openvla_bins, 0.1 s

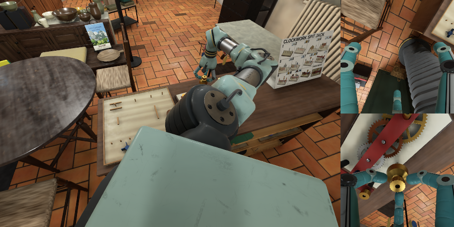R 205 -210 830, 0 60 80, -57 -66 49, 38, tips 0 -29 133, 22 14 132, -20 16 132. L -458 150 235, 0 60 80, 32 -76 57, 142, tips 0 82 147, 71 -41 147, -71 -41 147. Base. Head -71 53. Camera 654, 0 -60 -80

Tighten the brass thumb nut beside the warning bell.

128 128 128 128 128 128 122 128 126 130 127 127 128 128 128 128 128 128 128 128 128 128 255 128 128 128 128 128 128 128 128 128 128 128 128 128 128
